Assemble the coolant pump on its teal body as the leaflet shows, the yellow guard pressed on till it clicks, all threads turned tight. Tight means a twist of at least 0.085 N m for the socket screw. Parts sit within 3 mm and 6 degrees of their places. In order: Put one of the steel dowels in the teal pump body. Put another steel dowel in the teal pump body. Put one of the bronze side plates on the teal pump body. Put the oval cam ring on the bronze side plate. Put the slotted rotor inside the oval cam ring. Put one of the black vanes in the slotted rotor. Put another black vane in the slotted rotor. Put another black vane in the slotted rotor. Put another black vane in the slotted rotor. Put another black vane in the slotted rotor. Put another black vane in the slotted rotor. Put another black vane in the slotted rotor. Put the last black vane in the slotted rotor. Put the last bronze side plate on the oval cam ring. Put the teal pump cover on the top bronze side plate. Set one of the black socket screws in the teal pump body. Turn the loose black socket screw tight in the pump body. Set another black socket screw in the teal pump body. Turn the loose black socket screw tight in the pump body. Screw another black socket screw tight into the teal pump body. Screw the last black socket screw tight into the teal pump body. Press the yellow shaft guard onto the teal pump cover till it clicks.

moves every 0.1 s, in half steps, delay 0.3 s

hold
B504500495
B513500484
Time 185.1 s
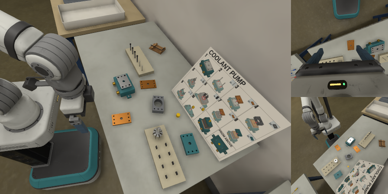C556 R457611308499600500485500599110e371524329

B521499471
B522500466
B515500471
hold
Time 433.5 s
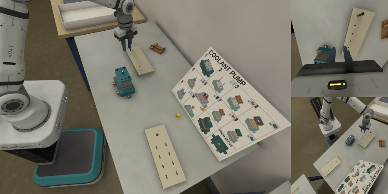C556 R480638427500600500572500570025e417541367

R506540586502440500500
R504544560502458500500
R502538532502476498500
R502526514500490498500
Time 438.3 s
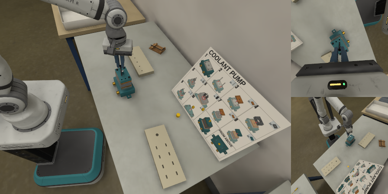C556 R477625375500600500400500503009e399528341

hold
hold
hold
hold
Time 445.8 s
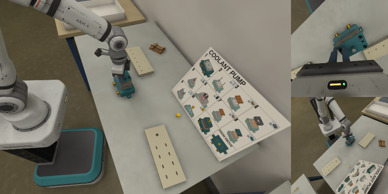C556 R478645373500600501509499600014e409531344

R474500492
R494500480
R520500480
R532498492
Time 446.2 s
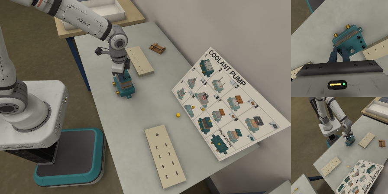C556 R476645374500600499509500600014e407531345

R526500508
R504500522
R480500522
R468500510
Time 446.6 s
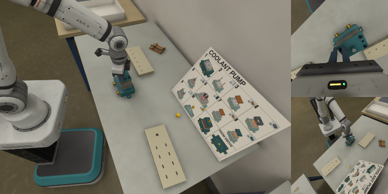C556 R478645373500600501509499600014e409531344

R474498492502500500500
R494500480
R520500480
R532500492
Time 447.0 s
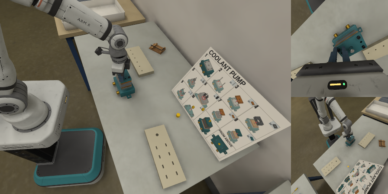C556 R476645374500600499509500600014e407531345

R526500508
R504500522
R478500522
R466500510
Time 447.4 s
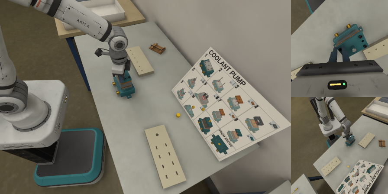C556 R478645373500600501509499600014e409531344

R474500492
R494500480
R520500480
R532500492
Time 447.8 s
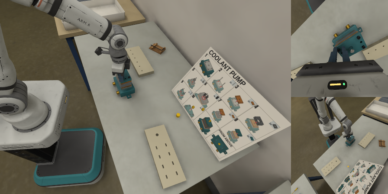C556 R476645374500600499509501600015e407531345

R526500508
R506500522
R480500522
R466500510
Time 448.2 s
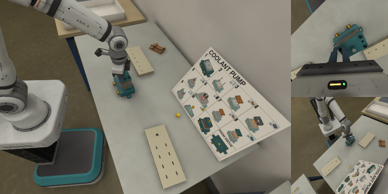C556 R478645373500600501509499600014e409531344

R472498492
R494500480
R522500480
R532500492
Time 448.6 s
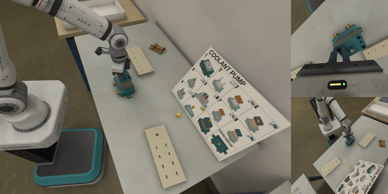C556 R476645374500600500509500600014e407531345

R524500508
R504500522
R480500522
R466500510
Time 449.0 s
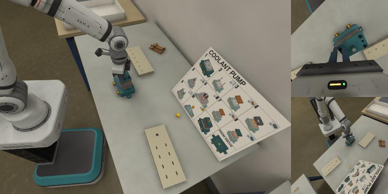C556 R478645373500600501509499600014e409531344

R472498492
R494500480
R522500480
R532500492
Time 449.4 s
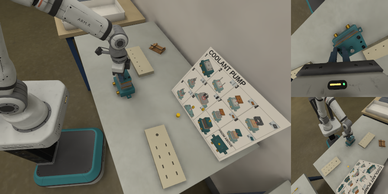C556 R476645374500600499509501600014e408531345

R524500508
R504500522
R480500522
R466500510
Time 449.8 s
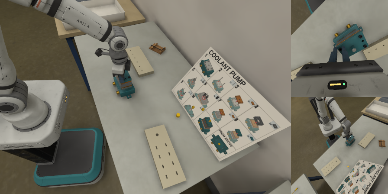C556 R478645373500600501509499600014e409531344

R472500492
R494500480
R522500480
R534500492
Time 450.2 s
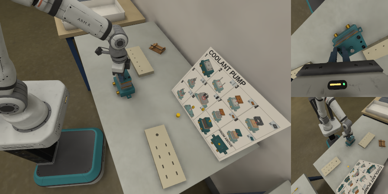C556 R476645374500600499509501600014e407531345

R526500508
R506500522
R480500522
R466500510
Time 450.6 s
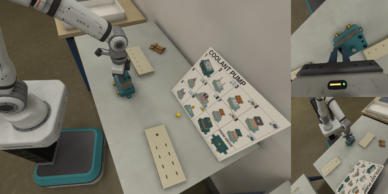C556 R478645373500600501509499600014e409531344

R474498492
R488500484
R508498494
R516498504
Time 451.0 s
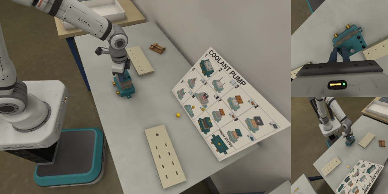C556 R476645374501600499509501600015e408531345

hold
R502500502
hold
hold
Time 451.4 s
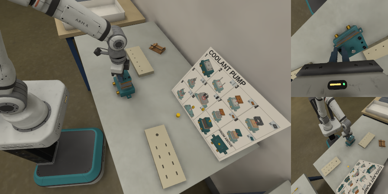C556 R477645374500600501509499600013e408531344

R500500500500500500487
hold
hold
hold
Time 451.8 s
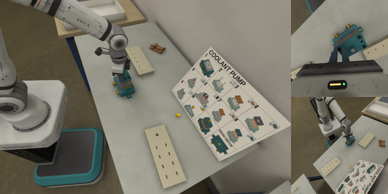C556 R477645374500600500509500600013e408531344

R500500500500512500500
R500500500500540500500
R500500500500564500500
R500500500500574500500
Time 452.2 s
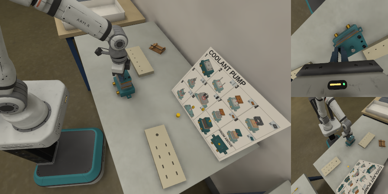C556 R477645374500600500509500600008e408531344

R500500500500478500500
hold
hold
hold
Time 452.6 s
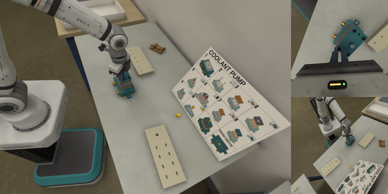C556 R477645374500600500548500588008e408531344

hold
R500500500500530500500
R500500500500560500500
R500500500500572500500
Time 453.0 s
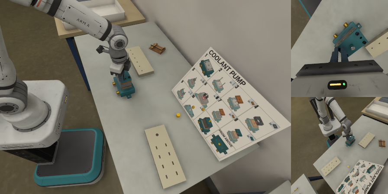C556 R477645374500600500526500597008e408531344

R500500500502574500500
R500500500502574500500
R500500500502574500500
R500500500500574500500
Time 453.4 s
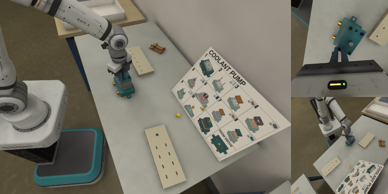C556 R477645374500600500564500577009e408531344

R500500500500568500513
R500500502500542500500
hold
hold
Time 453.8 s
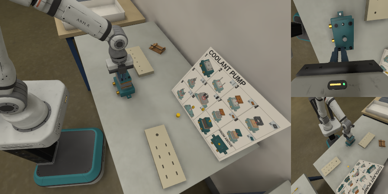C556 R477645374500600500595500532008e408531344

hold
hold
R502482498
R508466496500496500503
R526464486500490500500
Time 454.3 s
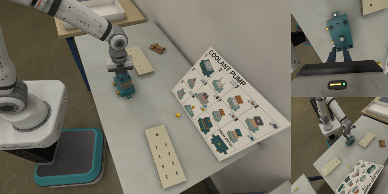C556 R477645374500600500598500521022e408531344

R550472476500484500507
R580490462500474500500
R600508453500466500504
R610524447500458500500
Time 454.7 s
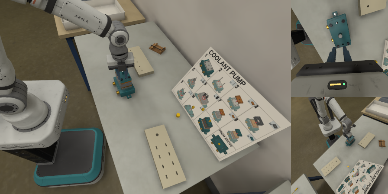C556 R479639372500600500597500524025e407530343

R614532445500452500503
R614534445498450498500
R614536445498448498500
R614538447498448498500
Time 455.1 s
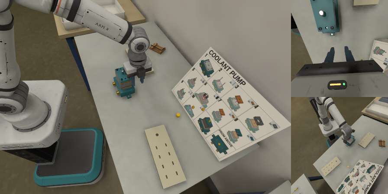C556 R499640363500600501588500547033e421536342

R614542447500450498500
R610548449500454498500
R602554451498458498500
R580560460498466498500
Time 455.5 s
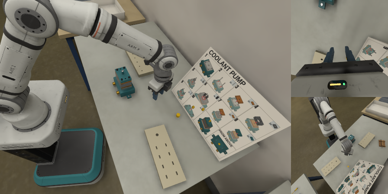C556 R524648351499600500564500577036e441549339

R556560474500476498500
R530546486500486498500
R510532496
R502516500
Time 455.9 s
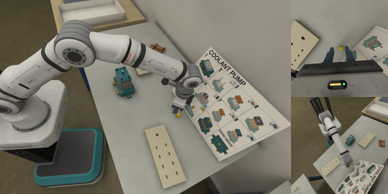C556 R546659341499600500537500593036e459569335

hold
hold
hold
hold
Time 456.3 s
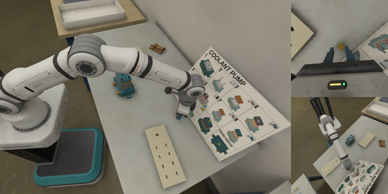C556 R550667339500600500531500595036e463575334

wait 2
R500510506
R500522510
R500526508
R500522502
R500514500
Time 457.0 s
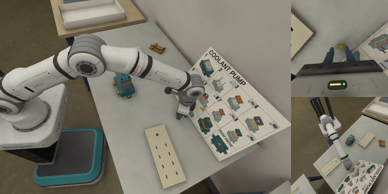C556 R550668339500600500532500595036e463576334

hold
hold
R500498500500498500464
hold
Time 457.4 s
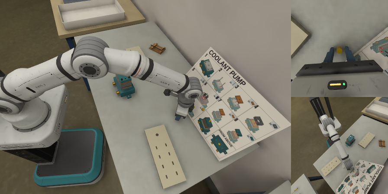C556 R550673340500600500532500595036e464578335

R500500500500500500500
hold
hold
hold
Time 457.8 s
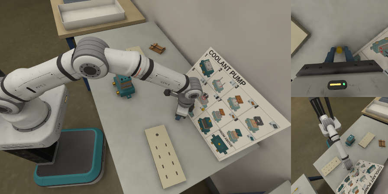C556 R550673340500600500531500595027e464578335

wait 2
R496484500
R492466504
R478446514
R460436524
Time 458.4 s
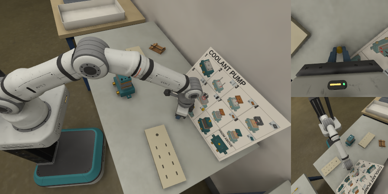C556 R550673340500600500531500595018e464578335

R436432538
R418434550
R408440555
R404446557
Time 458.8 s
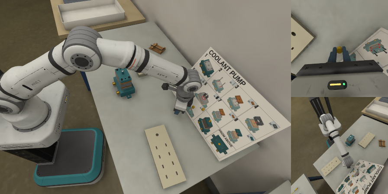C556 R545663343500600500531500595018e459569336

R402450559
R400452561
R400452561
R400452559
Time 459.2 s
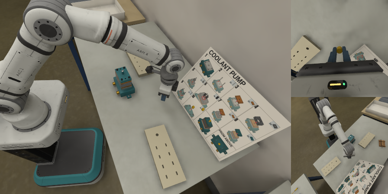C556 R526649355501600500531500595018e443551341

R400454559
R400458561
R406468559
R414480554
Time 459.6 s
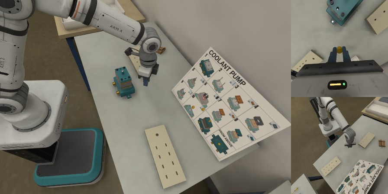C556 R504639368501600500531500595018e424538344

R432500542
R452518528
R476528516
R492524506
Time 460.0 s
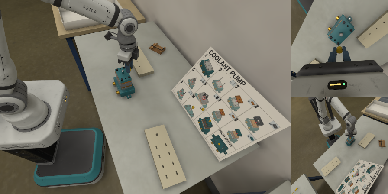C556 R484632380501600500531500595018e408531345

R498514502
hold
hold
hold
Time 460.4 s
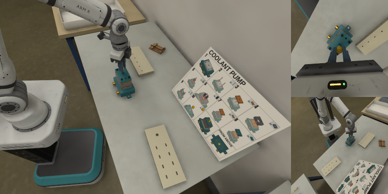C556 R477637384500600500531500595018e406531347

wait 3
R500502500
R500508500
R500510500
R500508500
R500506500
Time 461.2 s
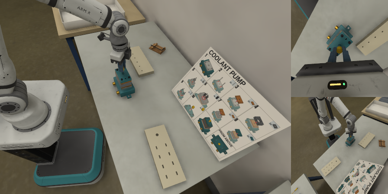C556 R477638384500600500531500595018e407531347

R500506500
R500508500
R500512500
R500514500
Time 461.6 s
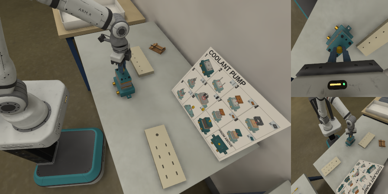C556 R477639384500600500531500595018e408531347

R498510500
R498510500
R500512500
R500512500
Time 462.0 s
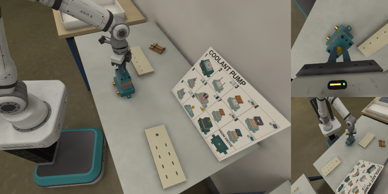C556 R477642384500600500531500595018e409532348

R500500500
hold
hold
hold
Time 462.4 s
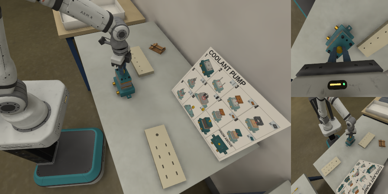C556 R477642384500600500531500595018e409532348

hold
hold
R498496502
R498494502
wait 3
